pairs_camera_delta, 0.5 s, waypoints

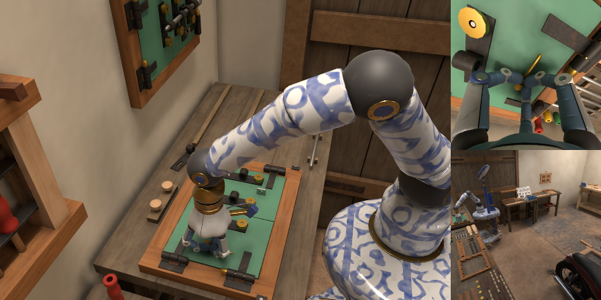R -31 225 868, 2 77 64, -38 59 -71, 5, tips 0 -14 132, 4 3 131, -11 7 130. Base. Camera 1557, -1 -77 -64

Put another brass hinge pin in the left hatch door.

position x=-68 y=-28 z=-26 rotation rx=-0.5 ry=-0.6 rz=-2.0 grip=-5 thumb thumb_x=+0 thumb_y=+2 thumb_z=-2 index index_x=-1 index_y=-2 index_z=-1 middle middle_x=+1 middle_y=-1 middle_z=-1 | base forward=+0 left=+0 turn_left=+0.0
